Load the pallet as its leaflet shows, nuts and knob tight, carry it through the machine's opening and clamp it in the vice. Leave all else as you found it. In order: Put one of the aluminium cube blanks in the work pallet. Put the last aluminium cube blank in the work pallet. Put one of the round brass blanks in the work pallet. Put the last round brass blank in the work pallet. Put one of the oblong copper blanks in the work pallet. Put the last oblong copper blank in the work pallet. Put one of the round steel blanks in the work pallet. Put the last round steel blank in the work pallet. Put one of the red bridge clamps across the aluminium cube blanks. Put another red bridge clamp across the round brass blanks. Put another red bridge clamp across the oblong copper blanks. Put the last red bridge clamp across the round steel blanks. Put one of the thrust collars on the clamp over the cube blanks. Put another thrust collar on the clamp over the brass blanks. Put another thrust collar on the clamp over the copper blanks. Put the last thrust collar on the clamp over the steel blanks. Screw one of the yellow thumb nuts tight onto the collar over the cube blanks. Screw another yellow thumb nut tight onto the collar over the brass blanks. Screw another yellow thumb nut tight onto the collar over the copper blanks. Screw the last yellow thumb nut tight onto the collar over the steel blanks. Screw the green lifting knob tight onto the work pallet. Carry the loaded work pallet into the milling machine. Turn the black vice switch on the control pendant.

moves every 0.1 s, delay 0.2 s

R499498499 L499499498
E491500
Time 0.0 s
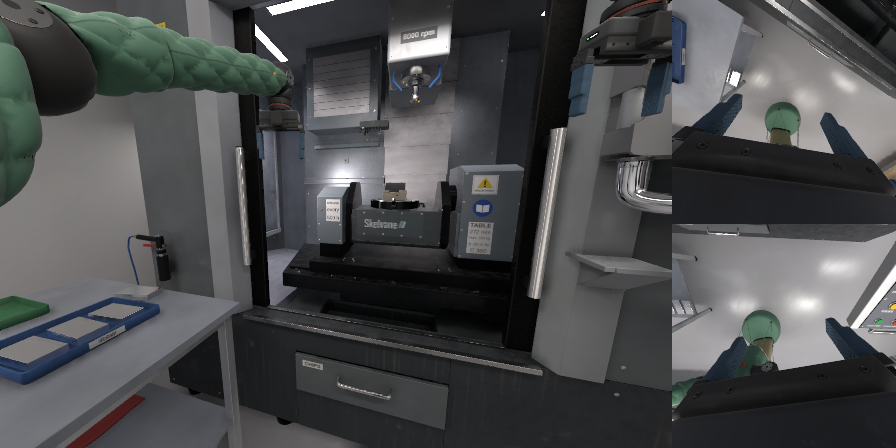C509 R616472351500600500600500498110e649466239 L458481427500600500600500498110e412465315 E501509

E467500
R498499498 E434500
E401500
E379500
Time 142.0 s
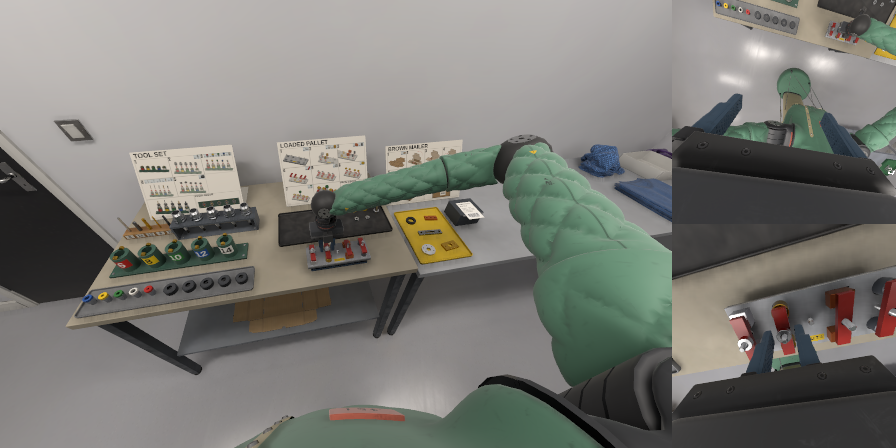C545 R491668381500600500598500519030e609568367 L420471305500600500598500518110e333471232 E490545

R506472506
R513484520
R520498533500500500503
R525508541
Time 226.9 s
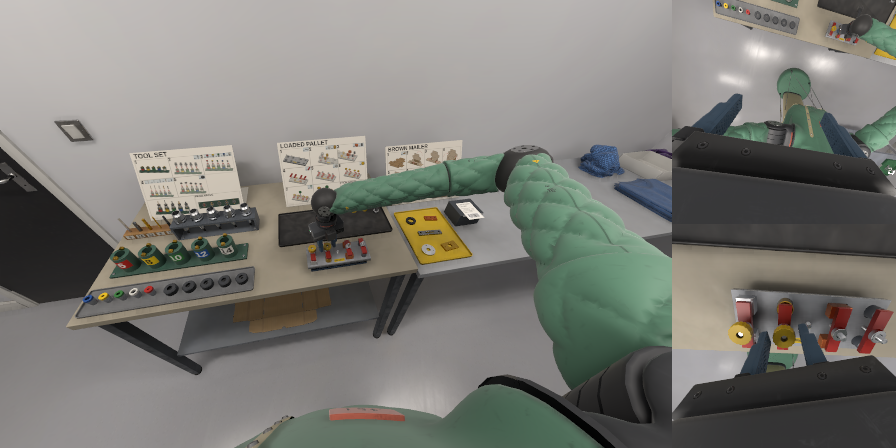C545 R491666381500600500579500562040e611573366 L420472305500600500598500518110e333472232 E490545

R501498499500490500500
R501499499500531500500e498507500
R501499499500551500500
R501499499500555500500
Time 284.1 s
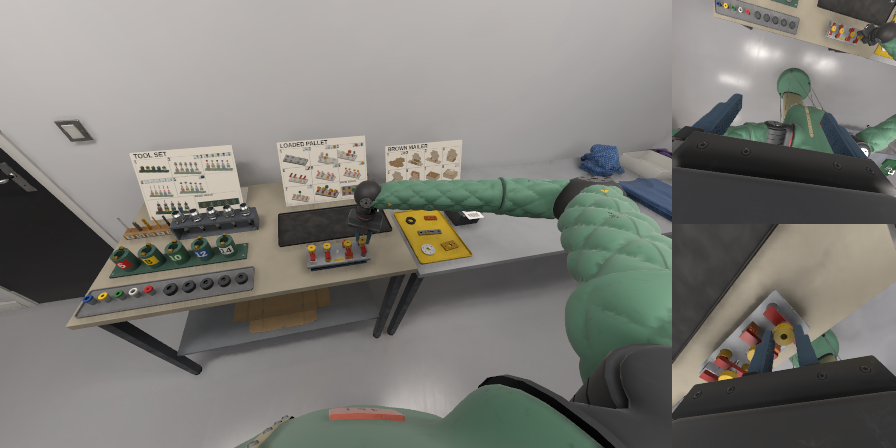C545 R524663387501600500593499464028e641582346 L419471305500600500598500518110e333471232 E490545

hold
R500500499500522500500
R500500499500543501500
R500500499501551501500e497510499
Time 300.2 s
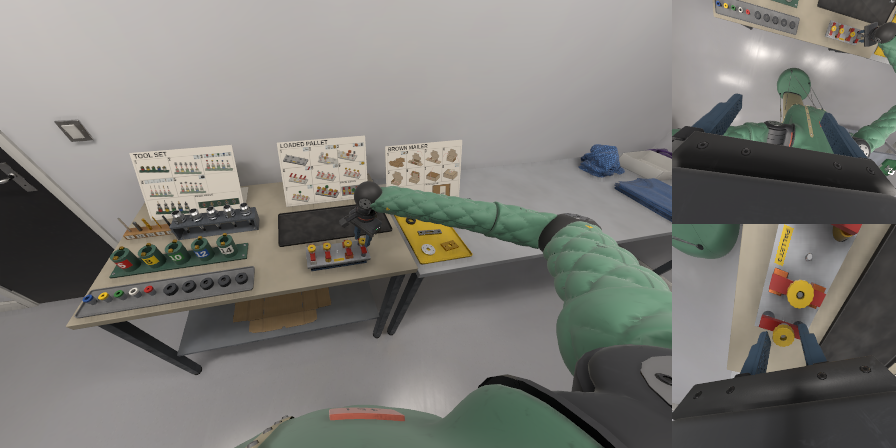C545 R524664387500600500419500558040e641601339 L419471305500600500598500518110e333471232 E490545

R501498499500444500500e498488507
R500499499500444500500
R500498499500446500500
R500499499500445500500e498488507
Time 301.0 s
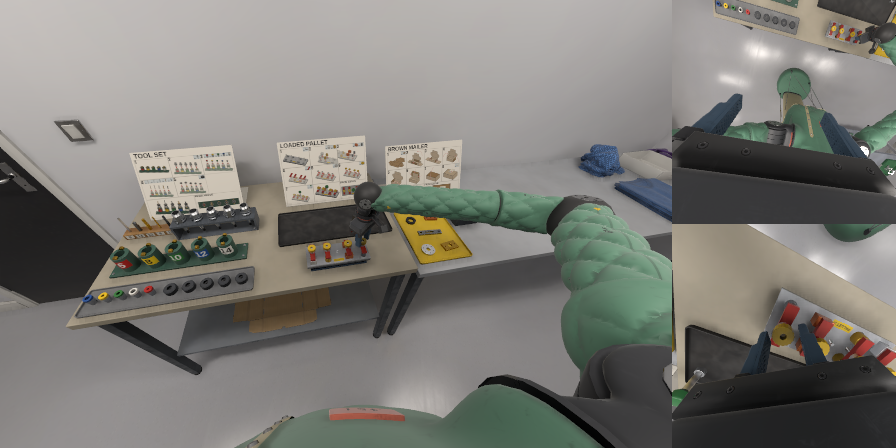C545 R524664387501600501450501413040e641591343 L419471305500600500598500518110e333471232 E490545

R500498499499445500500e496489507
R501499499499445500500
R500498500500445500500
R500499499500445500500
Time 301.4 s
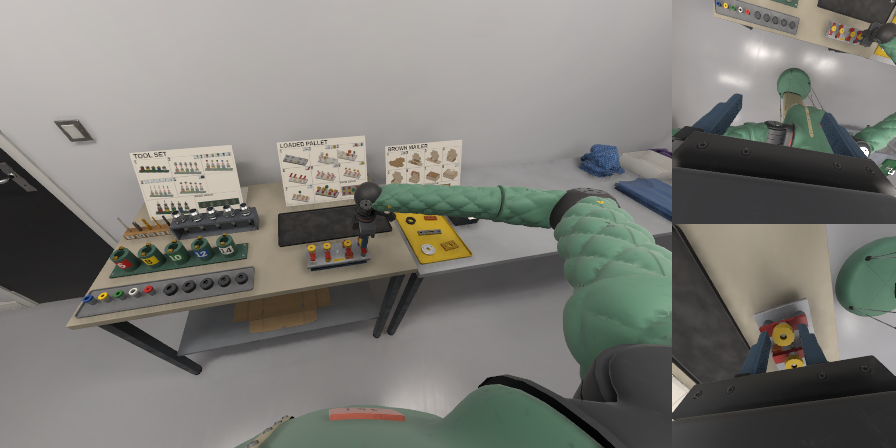C545 R524664387500600500530500405040e641586345 L420471305500600500598500518110e333471232 E490545

R500498499500444500500e496490506
R501498499500445500500
R501498499500445500500
R501499498500444500500
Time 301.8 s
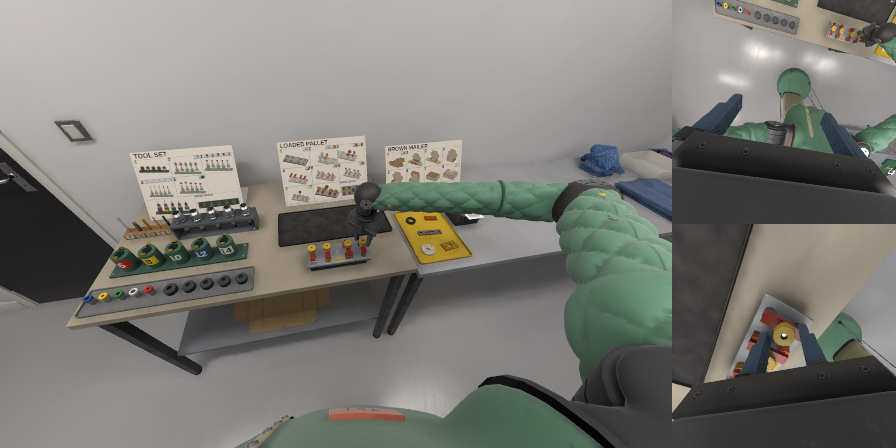C545 R524664387500600500591500458040e641582346 L419471305500600500598500518110e333472232 E490545

R500499499500445500500e495489507
R500498500500445500500
R500498499500445499500
R501499498500452499460
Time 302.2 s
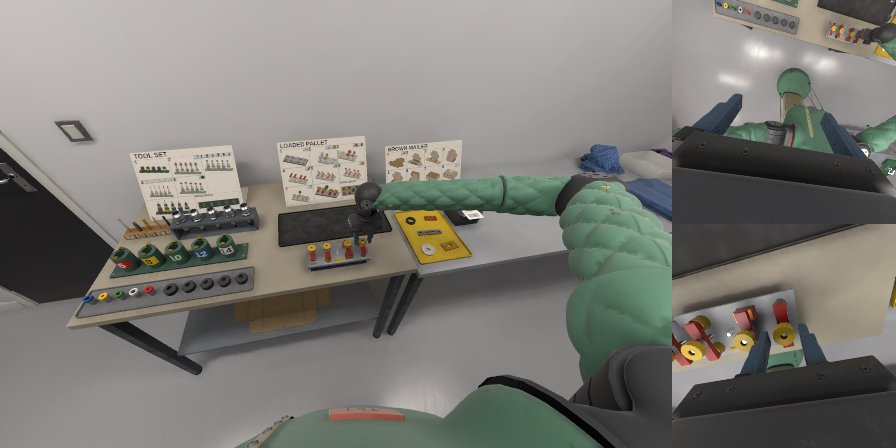C545 R524664387500600500596500529040e640578347 L419471305500600500598500518110e333472232 E490545

R500499499500491500500
R500499499500532500500
R500499499500552500500
R500499499500557500500e499510499
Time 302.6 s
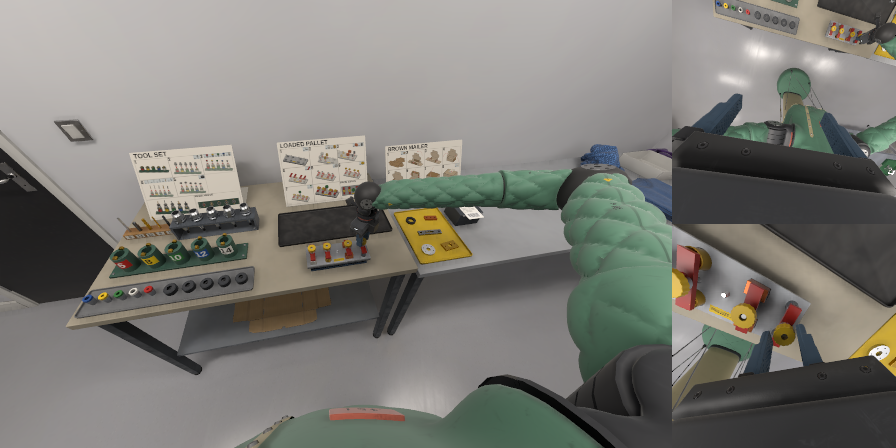C545 R524664387500600500572499569027e640577348 L419471305500600500598500518110e333471232 E490545

R500499499500557500500
R500499499500555500500
R500499499501555500500
R500499499501556500500e498510499
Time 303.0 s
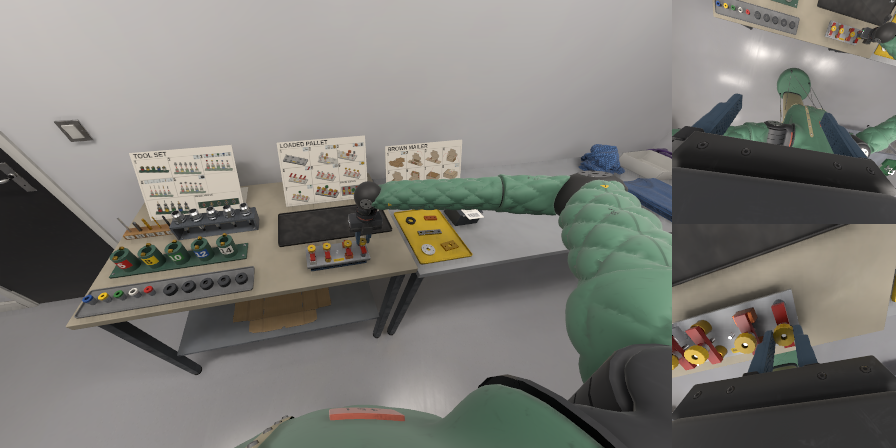C545 R524664387501600500600499494027e640581347 L420471305500600500598500518110e333471232 E490545

R500499499500556501500
R500499499500556501500
R500499499501556501500
R500499499501556500500e497510499
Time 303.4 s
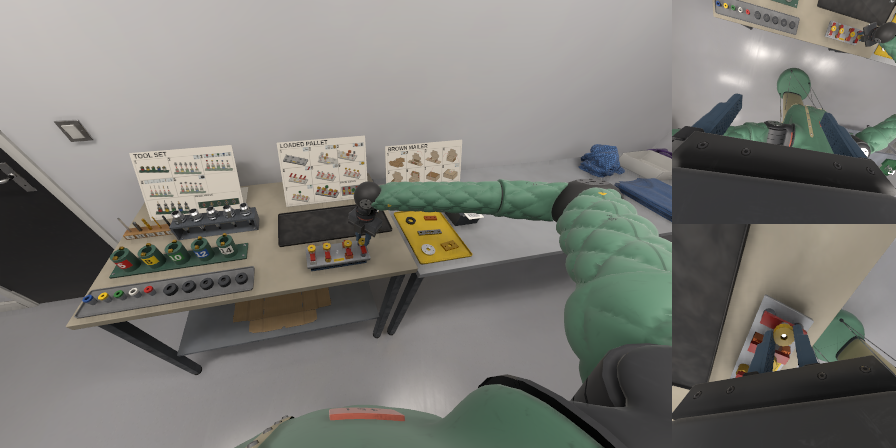C545 R524664387501600500571499429026e641584346 L419471305500600500598500518110e333471232 E490545

R500499499501555500500
R500499499501555500500
R500499499500555500500
R500499499501554500500
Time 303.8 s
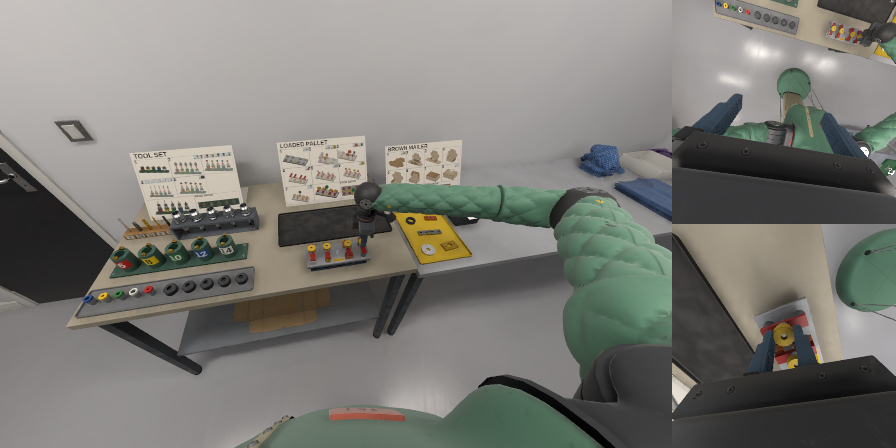C545 R524664387500600500494500400026e641589344 L420471305500600500598500518110e333472232 E490545

R500499499501554500500e496511499
R500499499500555500500
R500499499500556500500
R500499499501555500500
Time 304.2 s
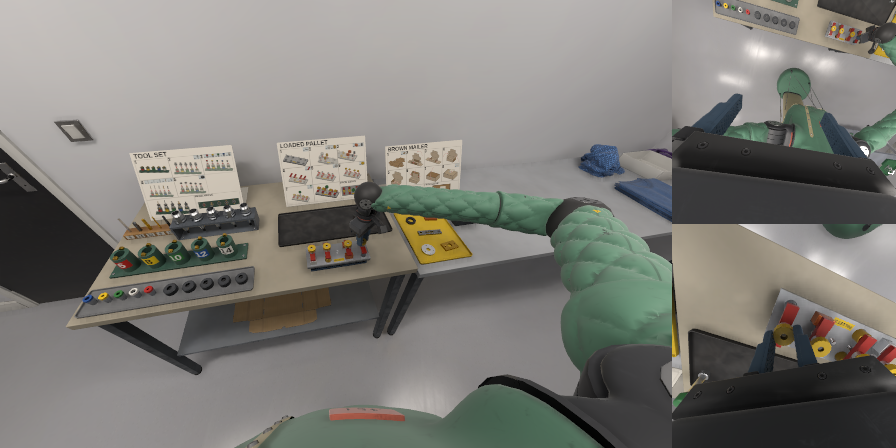C545 R524664387500600500423500436026e641594342 L419471305500600500598500518110e333472232 E490545

R500499499501554500500e496512498
R500499499501556500500
R500499499500555501500
R500499499500556501500
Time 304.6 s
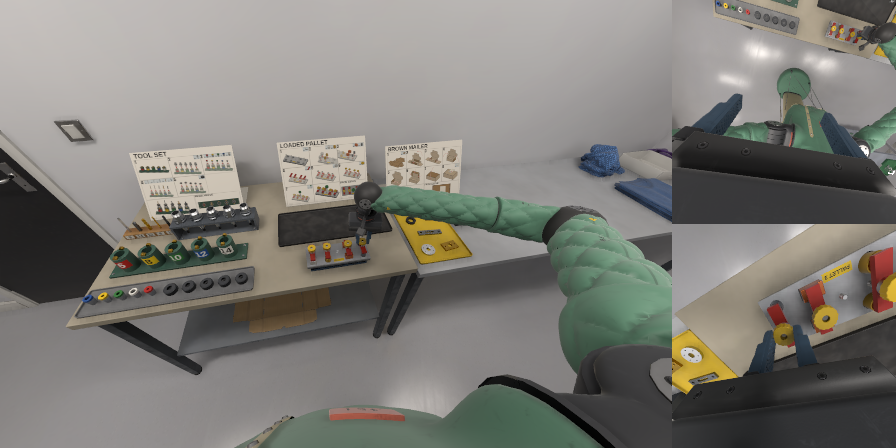C545 R524664387501600500403501523026e641600340 L419471305500600500598500518110e333471232 E490545

R500499499501556501500e495513497
R500499499501556500500
R500499499501555500500
R500499499501551500500
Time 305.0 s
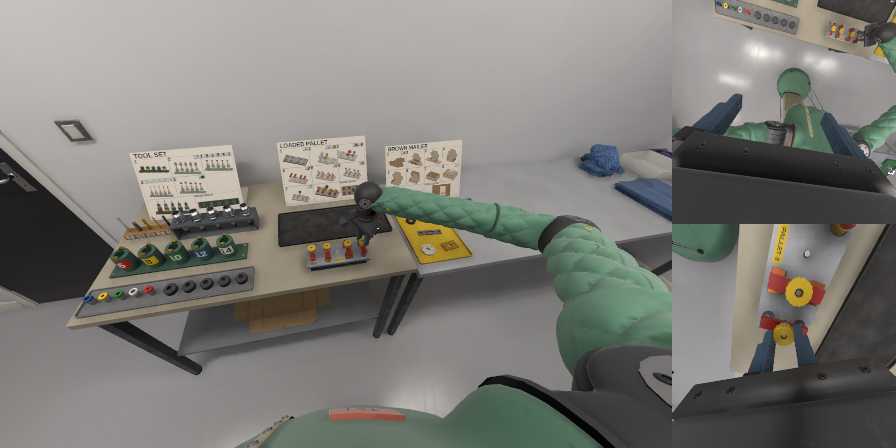C545 R524664387500600500453500588026e640606337 L419471305500600500598500518110e333471232 E490545

R500499499501532500500
hold
hold
hold
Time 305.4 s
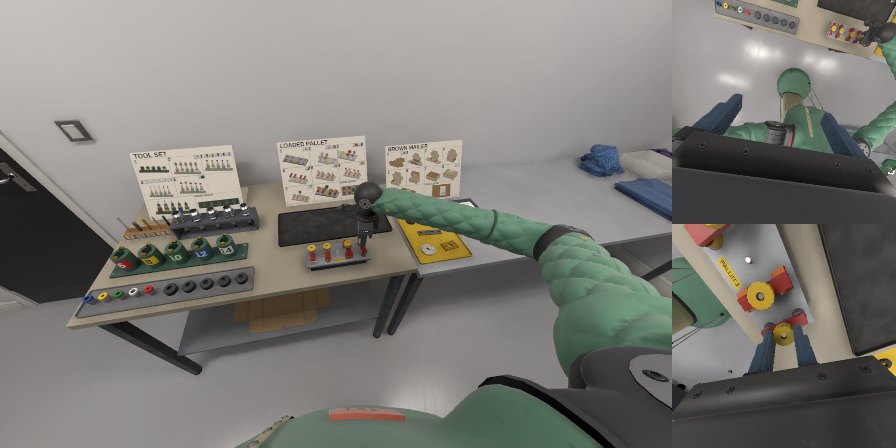C545 R524664387501600500510500599026e639610336 L419471305500600500598500518110e333471232 E490545

R500499499500477500514e499492506
R500499499500454500500
R500499499500445500500
R500499499500444500500
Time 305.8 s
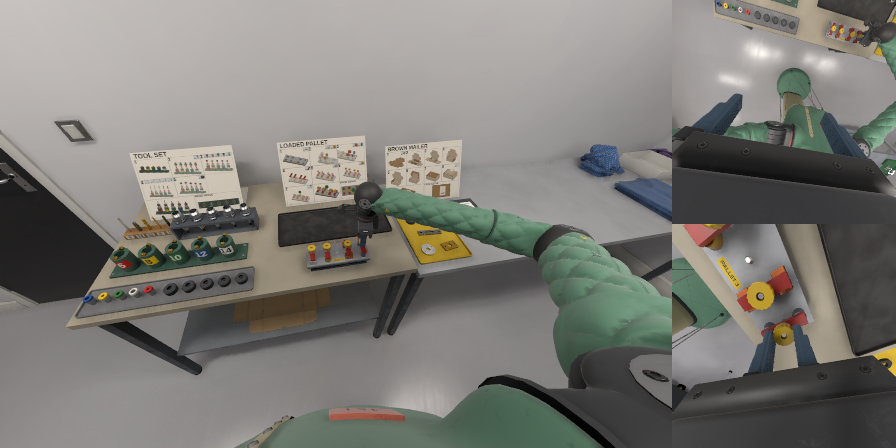C545 R524664387501600500488500599026e640607337 L419471305500600500598500518110e333471232 E490545

R501498500500444500500
R501499499500445500500e500486507
R501499499500444500500
R500498499500445501500
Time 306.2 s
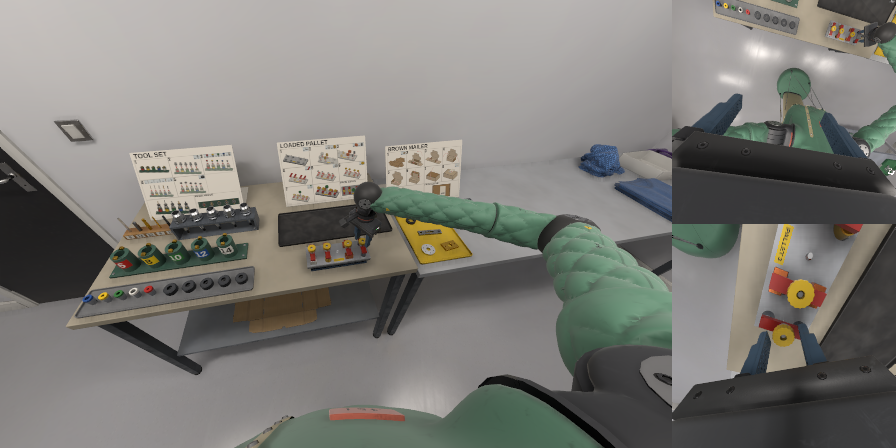C545 R524664387501600500425500566040e640603339 L419471305500600500598500518110e333471232 E490545

R500498499500445500500
R501499499500444500500e498488507
R500498499500446500500
R500498499500445500500
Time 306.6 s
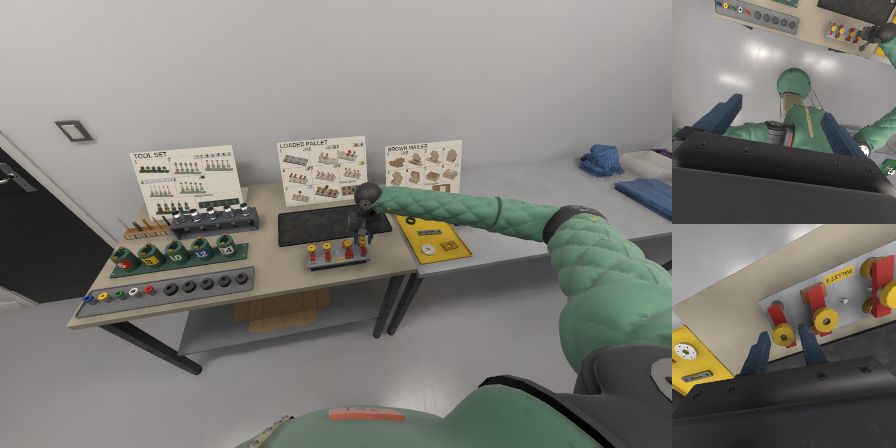C545 R524665387500600500402501478040e641596341 L419471305500600500598500518110e333472232 E490545

R500498499500446500500
R501499499500444500500e497489507
R501499499500444500500
R501498499500444500500
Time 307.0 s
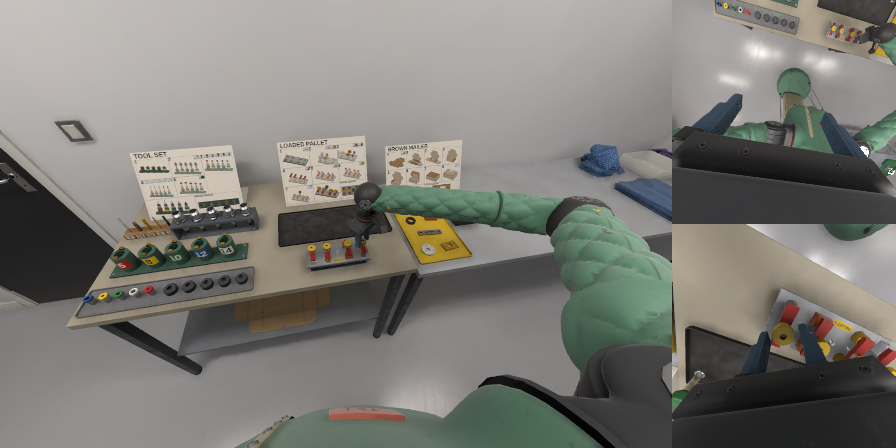C545 R524665387500600501449501414040e641591343 L419471305500600500598500518110e333472232 E490545

R501498499500445500500
R500499499500445500500e495489507
R500499499500446500500
R500498499500445499500
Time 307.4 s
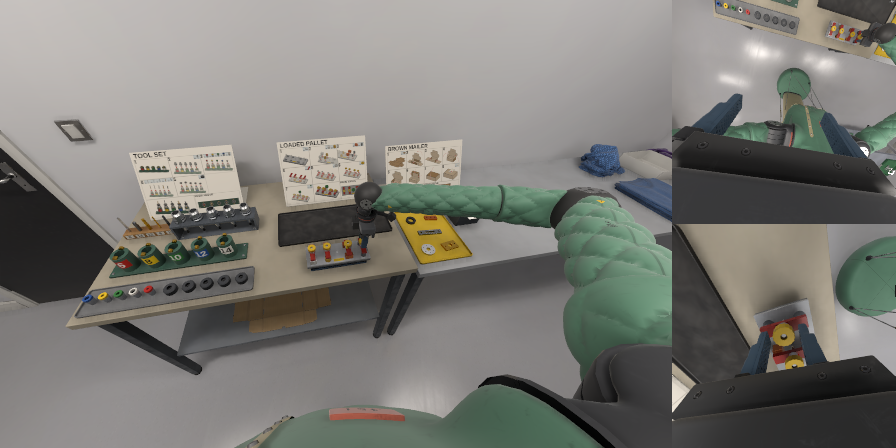C545 R524664387500600501530501405040e641586345 L419471305500600500598500518110e333471232 E490545

R501499499500444499500
R500498499499445500500
R501498499499444500500
R501499499500444500500e495491506
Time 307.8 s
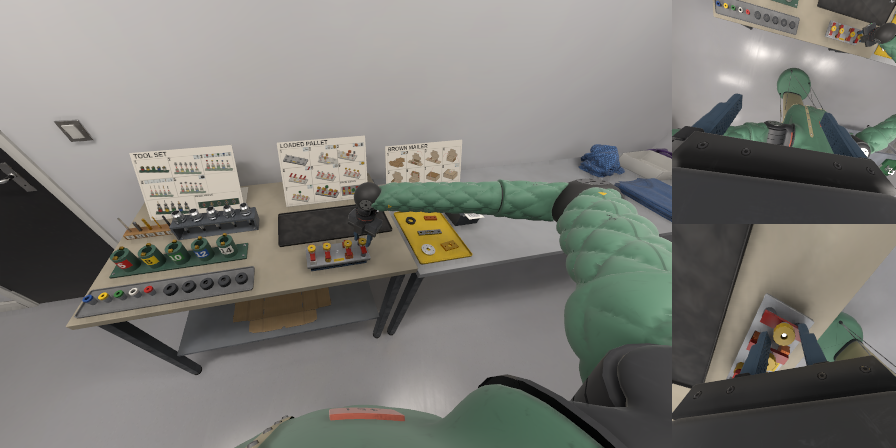C545 R524665387500600501591500458040e641582346 L419471305500600500598500518110e333471232 E490545

R501499499500445500500
R500498499500445500500
R500498499500446500500e495491506
R500498499500453500460
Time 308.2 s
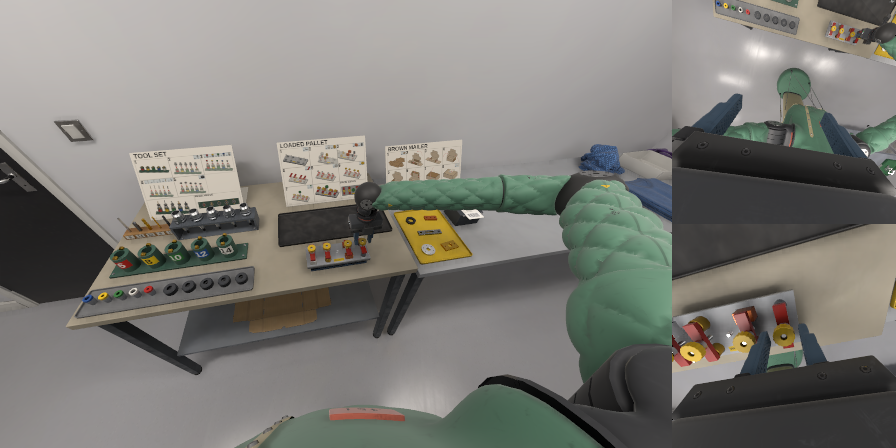C545 R524665387500600500592500539040e640578348 L419471305500600500598500518110e333471232 E490545

R500499499500491500500
R500499499500532500500
R501499499500551500500
R500499499500556500500e497510500
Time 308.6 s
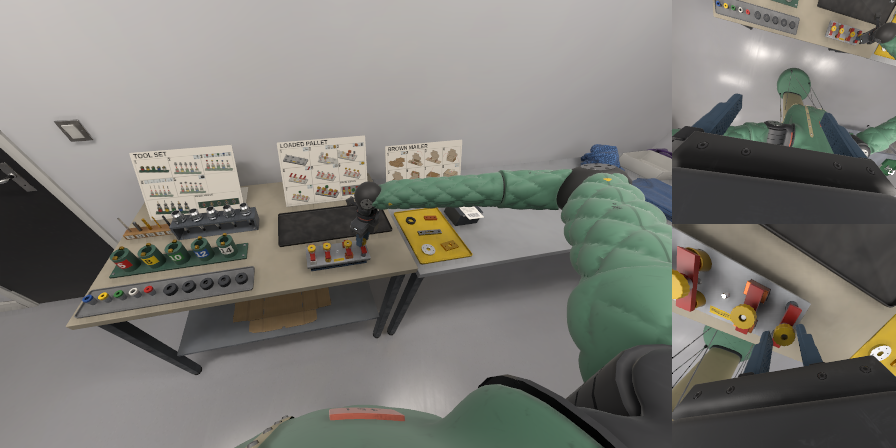C545 R524664387500600500572500569027e640577348 L419471305500600500598500518110e333471232 E490545

R500499498500557500500
R500499498500556500500
R500499498500555500500
R500499498500556500500e498510499
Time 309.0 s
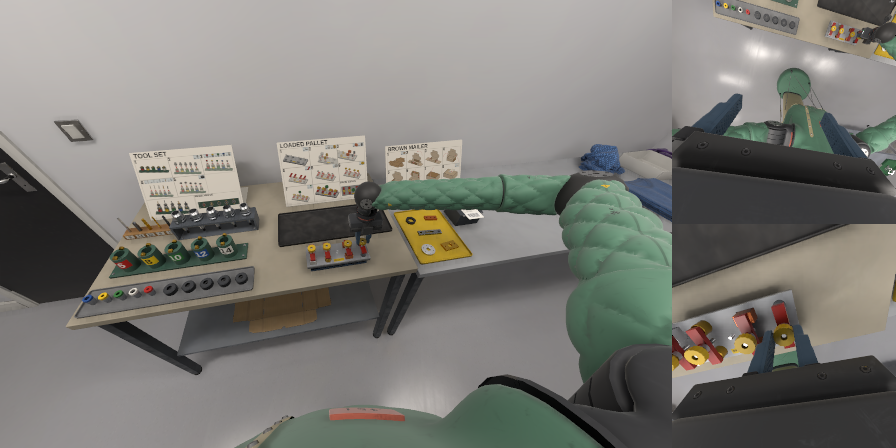C545 R524664387500600500600500494027e640581347 L420471305500600500598500518110e333471232 E490545

R500499499500556500500
R500499499500556500500
R500499499501555500500
R499499499501555500500
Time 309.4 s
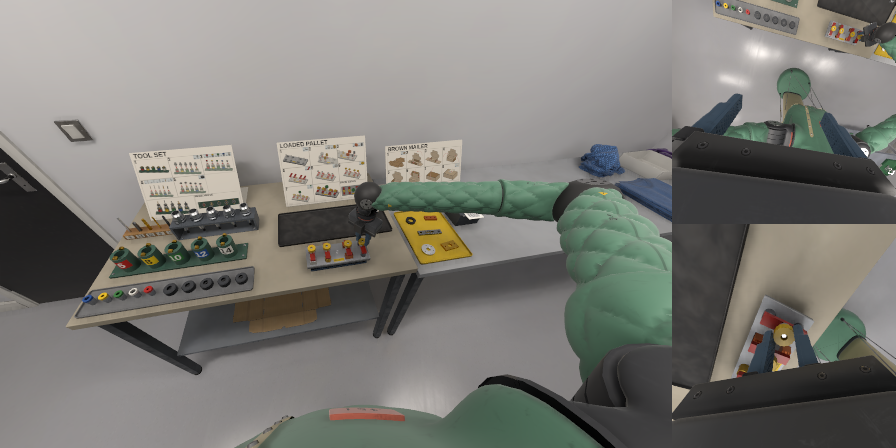C545 R524664387500600500562500422027e641585345 L420471305500600500598500518110e333471232 E490545

R499499499501555501500e497510499
R499499499501555501500
R499499499501556500500
R500499499501555500500
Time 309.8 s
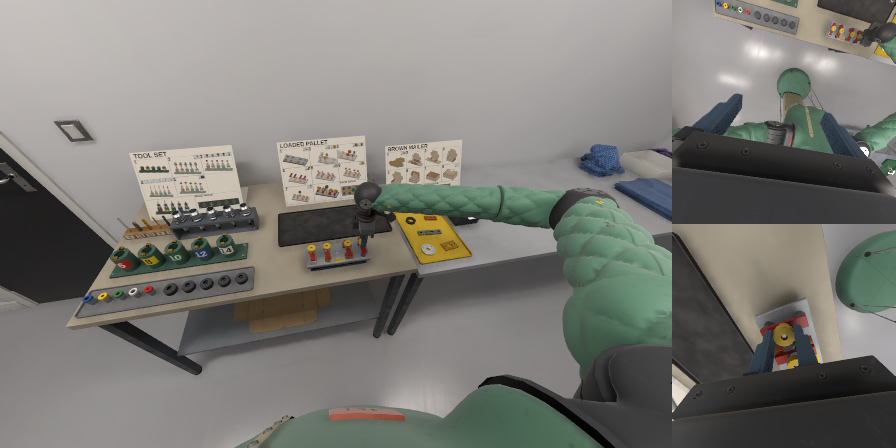C545 R524664387500600500484500401027e641589344 L419471305500600500598500518110e333471232 E490545

R499499499501554500500
R500499499501556500500e496512498
R500499499501555500500
R500499500500555500500
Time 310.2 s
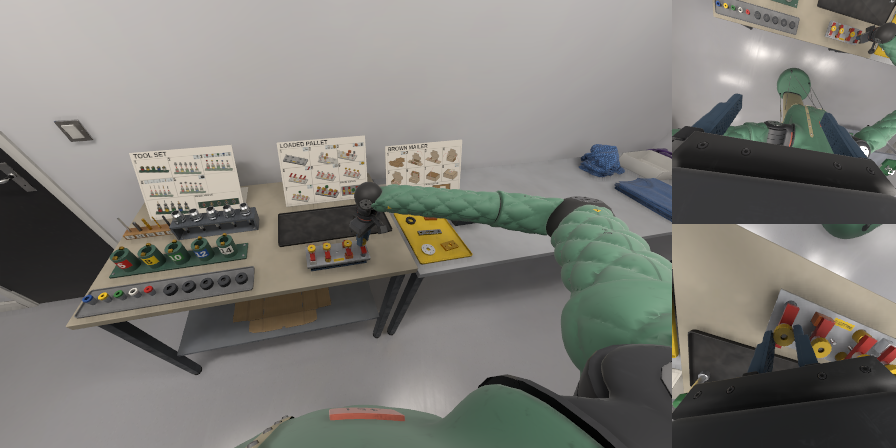C545 R524664387500600500417500445027e641595342 L419471305500600500598500518110e333471232 E490545

R500499500500556500500
R500499499501556500500e496512498
R500499499501555500500
R500499499500554500500
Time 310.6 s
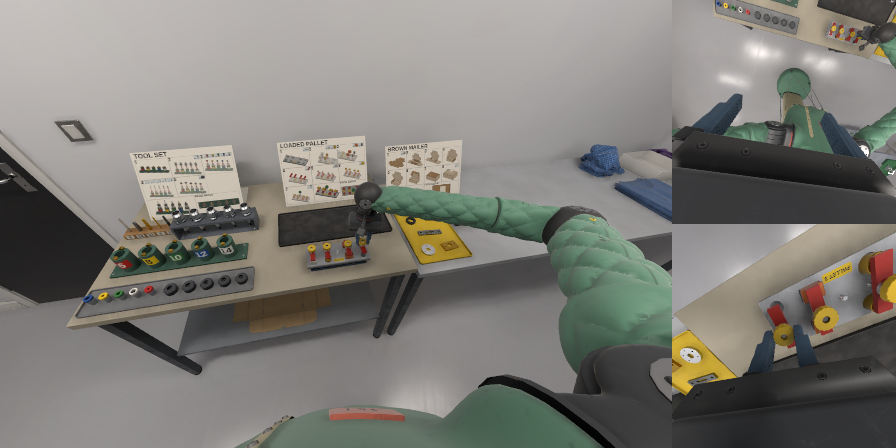C545 R524665387500600500403500525027e641600340 L419471305500600500598500518110e333472232 E490545

R500499499500556501500
R500499499501556501500e496514496
R501499499501556501500
R501499499501551500500
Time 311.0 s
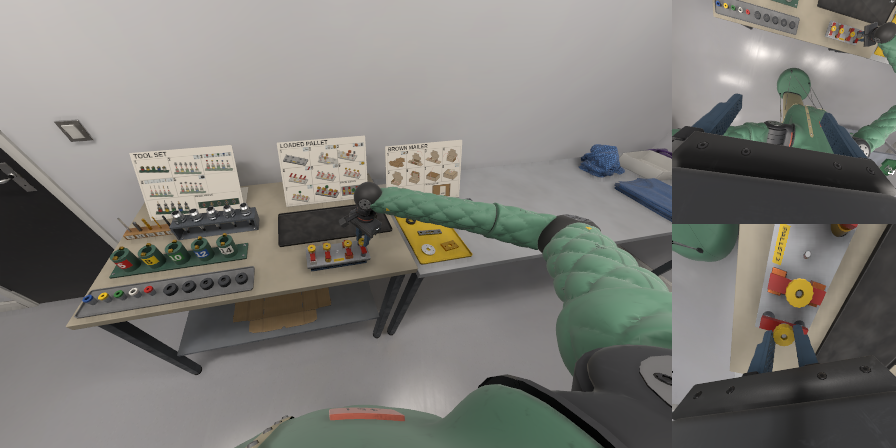C545 R524665387500600500453500588027e640606337 L419471305500600500598500518110e333471232 E490545

R501499499501532500500
R500499499500513500500
hold
hold
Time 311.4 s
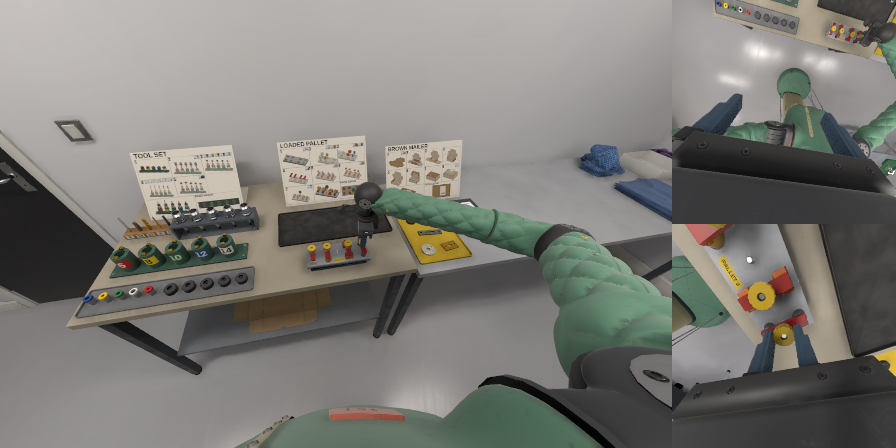C545 R524665387500600500509500600027e640610336 L419471305500600500598500518110e333471232 E490545

R501499499500502500513
R501499499501498500500
R501499499501482500500
R500499499500464500500
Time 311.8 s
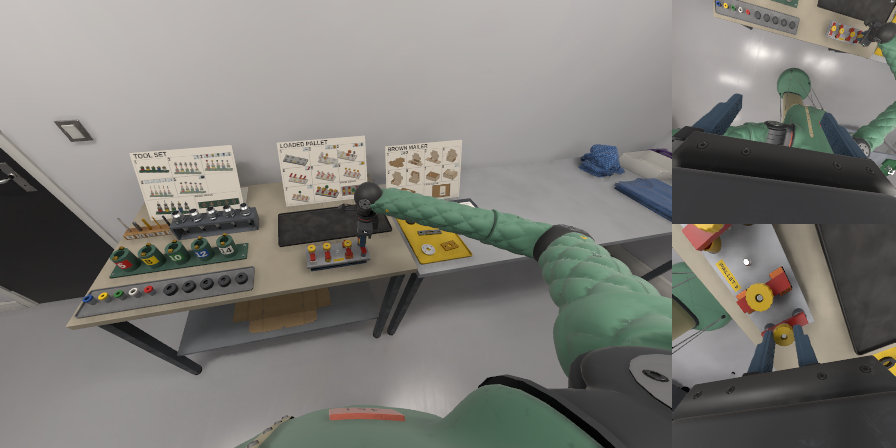C545 R524665387500600500509500600027e639610336 L419471305500600500598500518110e333471232 E490545

R500499499500455500500e499487508
R501499500500453500500
R501498499500455500500
R501498499500455500500
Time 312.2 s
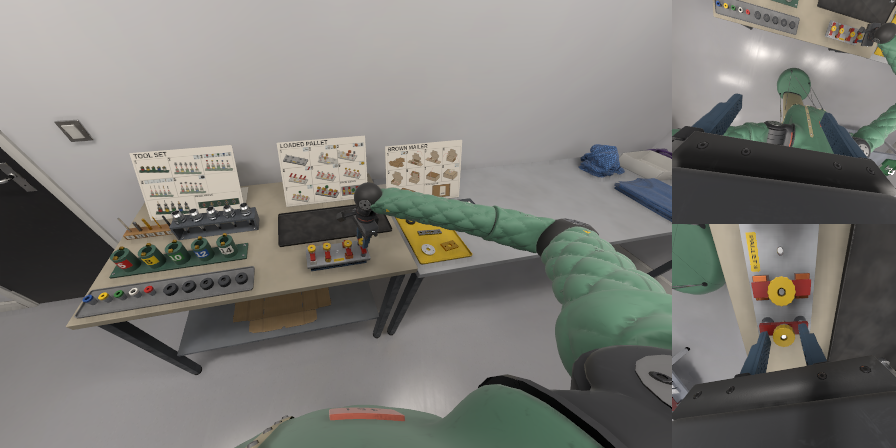C545 R524665387500600500449500586040e640605338 L419471305500600500598500518110e333472232 E490545

R501498499500453500500
R500499499500454500500e497489508
R500499499500454500500
R501498499500460500460
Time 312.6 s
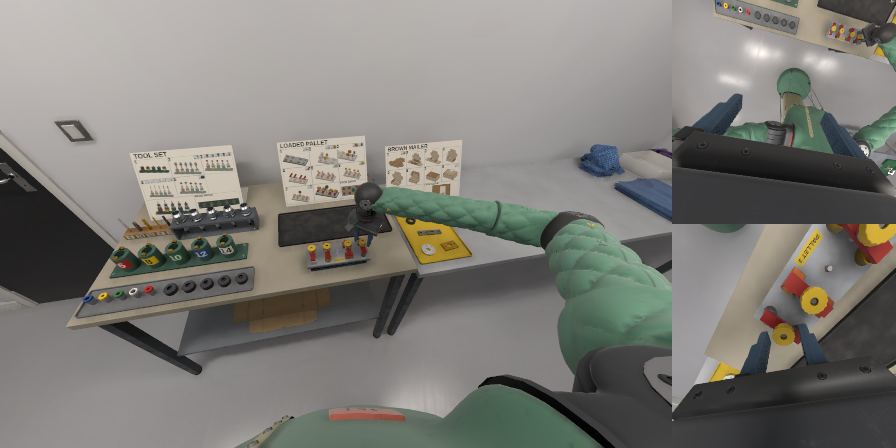C545 R524665387500600500406500534040e641600340 L419471305500600500598500518110e333471232 E490545

R501498499500492500500
R500498499500527500500
R500499499500544500500
R500499499500548500500e496511498
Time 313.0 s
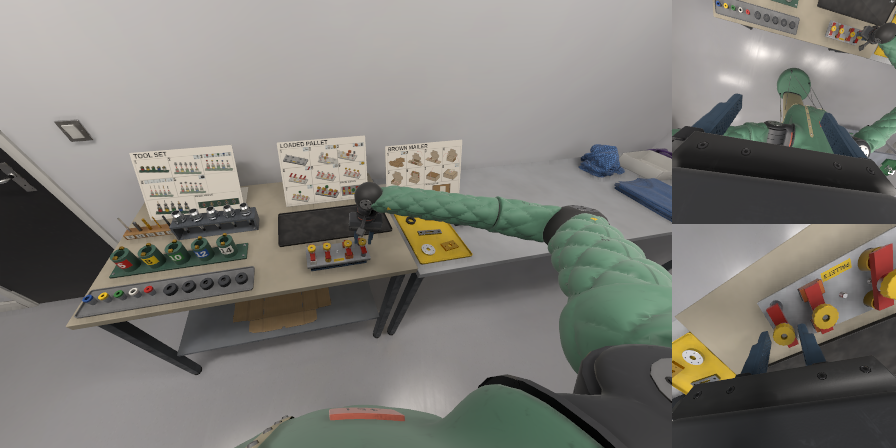C545 R524665387500600500401500513029e641598340 L419471305500600500598500518110e333471232 E490545

R500499499501548500500
R500499499501548500500
R500499499500547501500
R500499499500548501500e495512498
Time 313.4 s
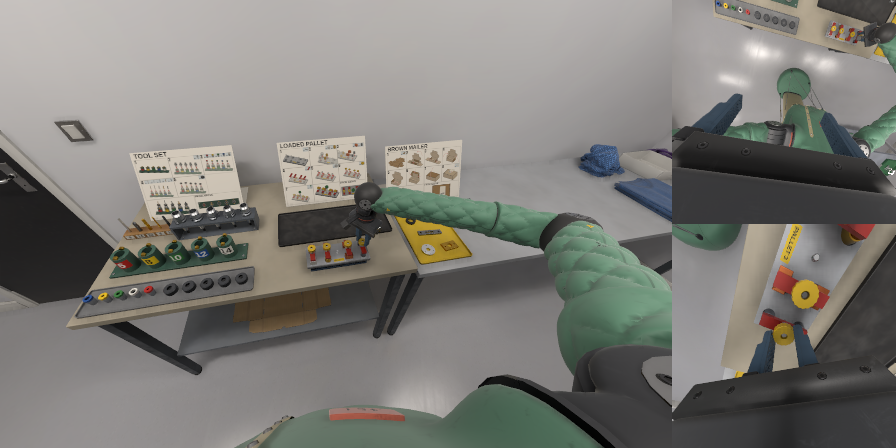C545 R524665387501600501432500573026e640602339 L419471305500600500598500518110e333472232 E490545

R500499499500548500500
R500499499500545500500
R501499499500529500500
R501499499500512500500
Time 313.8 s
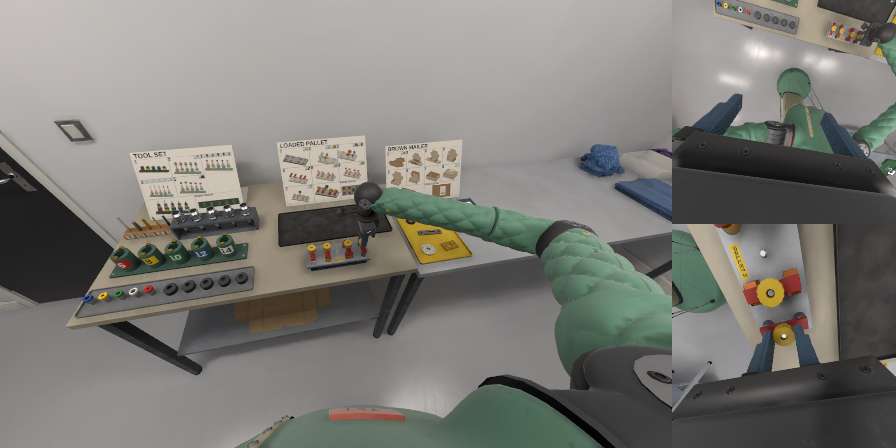C545 R524664387500600500493500600028e640607337 L419471305500600500598500518110e333471232 E490545

hold
hold
hold
hold
R500500499
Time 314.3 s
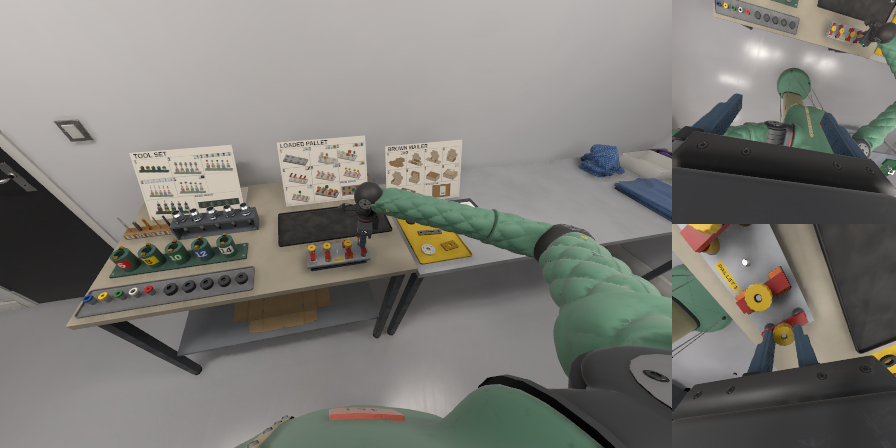C545 R524664387500600500512500599027e639609336 L419471305500600500598500518110e333471232 E490545

hold
hold
R501499499
hold
hold
hold
R500499499500500500512
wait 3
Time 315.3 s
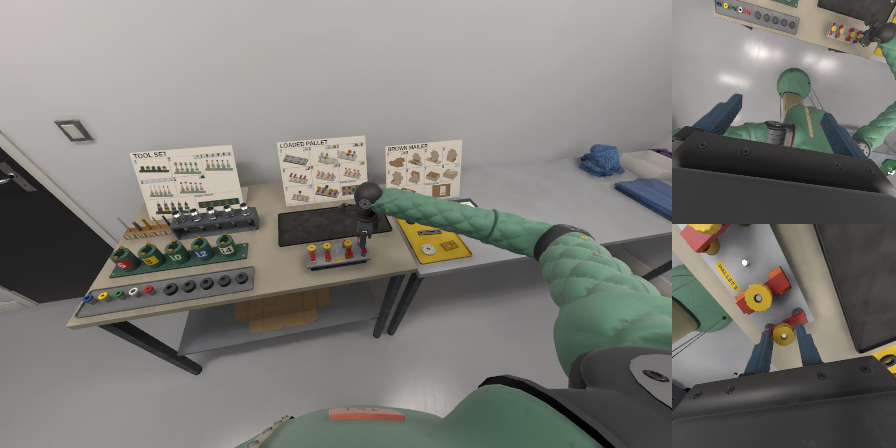C545 R524664387500600500512500599039e639609336 L419471305500600500598500518110e333471232 E490545

R501493499500492500500
R501479499500472500500
R502474503500456500500
R505483513500449500500
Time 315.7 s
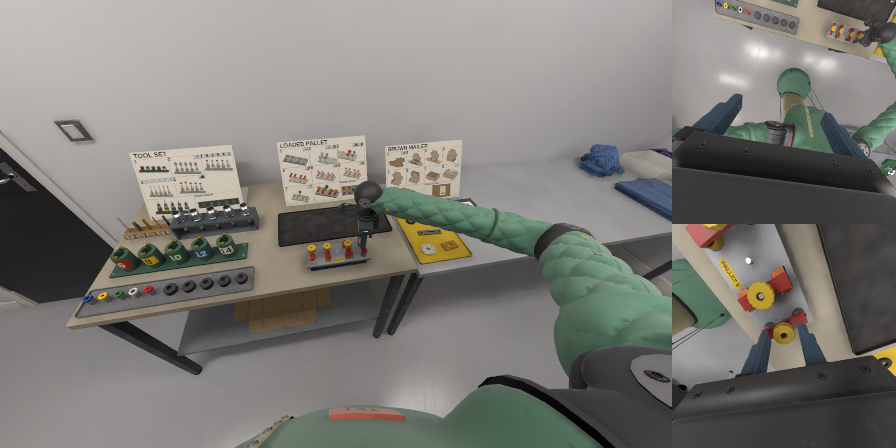C545 R524661387500600500494500600039e640607337 L419471305500600500598500518110e333471232 E490545

R508495520500449500503
R510500523500450500500e498485509
R510500523500452500500e498485509
R509499523500452500500
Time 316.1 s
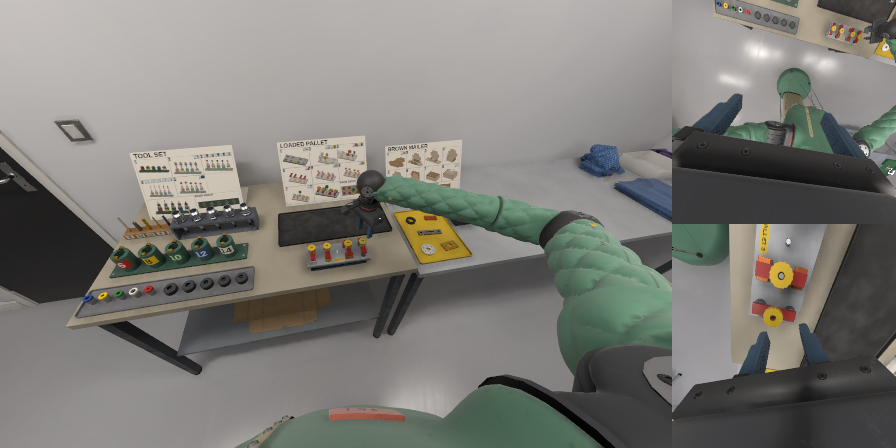C545 R527657395501600500426500568042e641599340 L419471305500600500598500518110e333471232 E490545

R509500522500452500500
R508500521500452501500
R508499522500451501504
R509499522501451500500
